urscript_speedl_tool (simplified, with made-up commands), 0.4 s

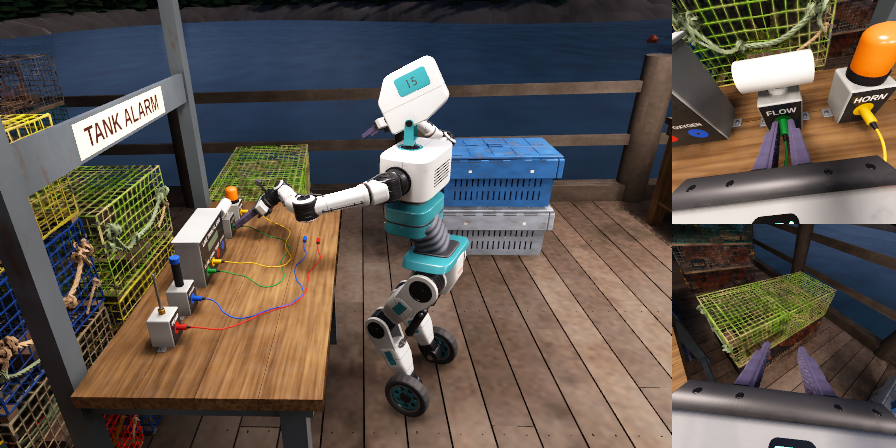R 145 643 2394, -57 57 59, 72 0 69, 50. L -449 859 1820, -80 60 3, 5 1 100, 15. Base. Camera 912, -2 43 90, 100 4 0

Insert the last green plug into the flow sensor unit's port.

right: speedl(in_tool([0.000, 0.000, 0.000, 0.00, 0.00, 0.00]), a=5)
right: rq_move(155)
left: speedl(in_tool([-0.003, 0.001, -0.003, 0.00, 0.00, 0.00]), a=5)
left: rq_move(254)
set_base([0.000, 0.000, 0.000])
